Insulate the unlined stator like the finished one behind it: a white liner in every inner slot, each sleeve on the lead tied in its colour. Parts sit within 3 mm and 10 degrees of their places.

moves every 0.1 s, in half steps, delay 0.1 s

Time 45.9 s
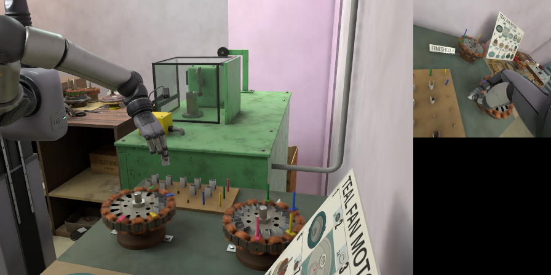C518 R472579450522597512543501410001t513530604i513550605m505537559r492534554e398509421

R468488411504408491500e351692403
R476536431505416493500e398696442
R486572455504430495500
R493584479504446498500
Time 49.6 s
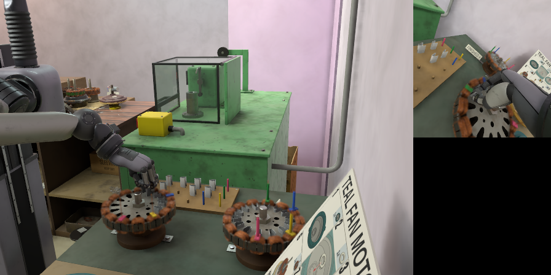C518 R464595434516598512593489466001t513530604i513550605m505537559r492535553e369546401

hold
R501502502t501502500
Rt500501500i500499500
R501502502t500499500i500501500
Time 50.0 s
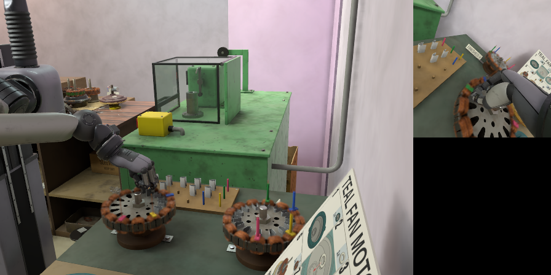C518 R464595434516598513593489466001t513530605i513550605m505537559r492535553e369546401

Rt500498500i500502500
Rt500497500i500503500
R499496503t500496500i499505500
R499482503500502500500t500491500i499508500m500500501r500500501
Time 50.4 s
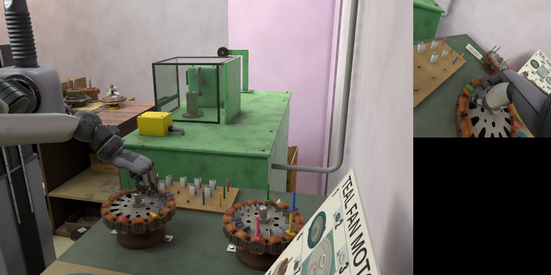C518 R464595434516598513593489466004t513528604i513552605m505537559r492535553e369546401

R500462504501506502500m500500502r500499502
R500434513501526502500t500495500i500504500
R503416528500548504500r500499502
R503434559503574505500m500500501r500500501
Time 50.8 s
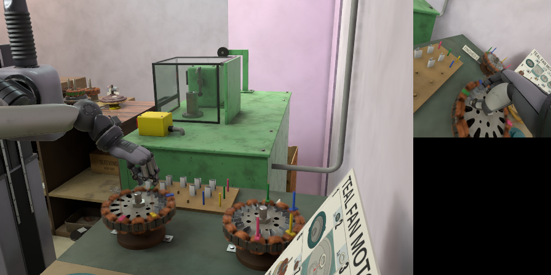C518 R464586436517598511589490455015t512520604i513558605m505537561r492534555e372540401

R506466587503592505500
R508508604505604504500
R510536607505610504500
R510554607505610502500
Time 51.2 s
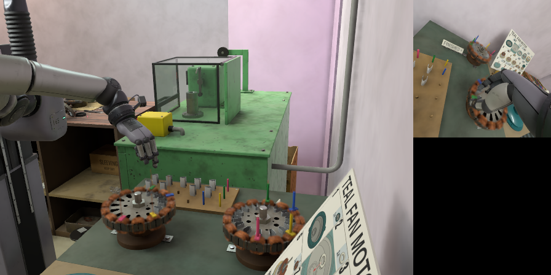C518 R466584450517598504550495414015t512520604i513558605m505537562r492534555e399517416

R508560602507606501500
R506560594506594499500
R504560581506582499500
R502558560504564498500
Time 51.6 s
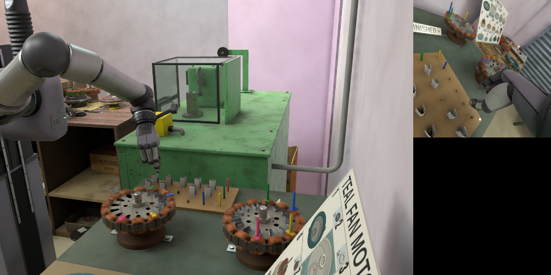C518 R467595466517599497494498400015t512520604i513558605m505537562r492534555e422518437

R501556542504546498500
R500546522502528499500
R499534512502514499500
R497520504502506499500
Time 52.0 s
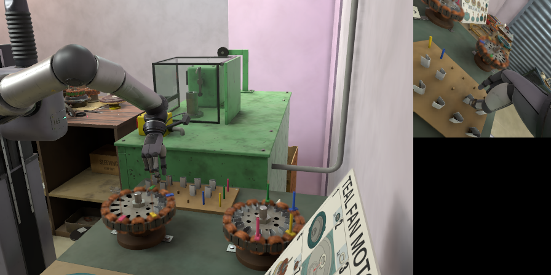C518 R467603471516599495473499404015t512520604i513558605m505537562r492534555e428524444

R498510501
hold
hold
hold
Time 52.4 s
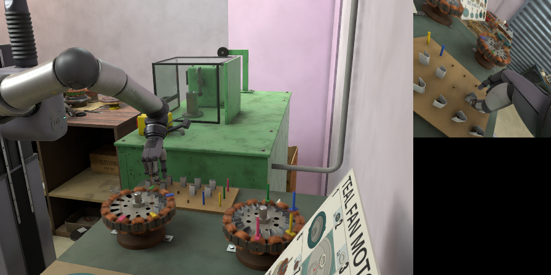C518 R467605472517598495472500404015t512520604i513558605m505537562r492534555e429525445

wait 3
Re500486513
Re498474523
R499504503500502500500t500505500i500495500e501474529
R499514503e505486527
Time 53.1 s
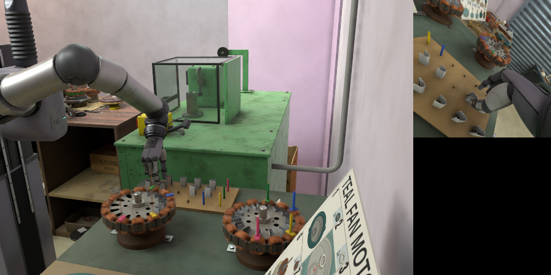C518 R467605471517598495472500404015t512520605i513558605m505537562r492534555e429523446

R499520503500504500500t500505500i500494500e507498521
R499520503t500504500i500494500
R498512501t500504500i500494500
Rt500504500i501494500
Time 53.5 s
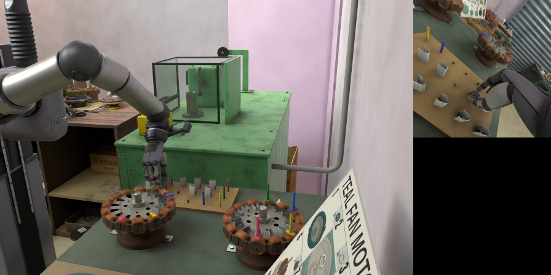C518 R467609472517599495470500405005t513526605i513551606m505537562r492534555e430522450

Rt500505500i501494500
Rt500505500i501494500
Rt500503499i500496498
R501500502m500500499r500500499
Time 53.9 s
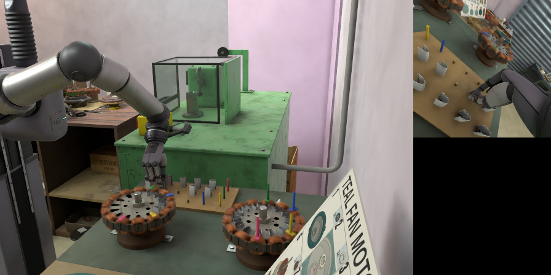C518 R467609472517598495470500405001t513529605i514547607m505537562r492534555e430522450

R501490502500498500500m500500498r500500498
R501470502500496500500
R498442496505480497500
R496416488517454494500
